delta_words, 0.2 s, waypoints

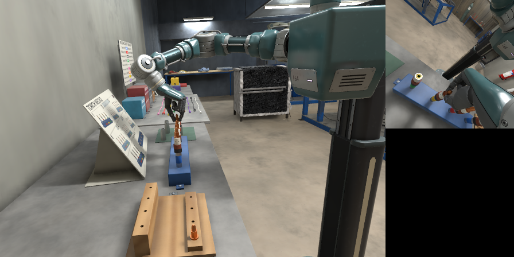R -73 217 872, 0 100 0, 100 0 8, 0, tips 14 37 124, 16 59 126, 7 45 63, -10 43 56, -22 42 51. Base. Camera 1180, -2 29 96, 100 5 0

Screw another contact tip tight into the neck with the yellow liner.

R left 1 down 1 away 2 cw 29 open 1t506515495i502486494m500500501r500499500l500500500 B500500500
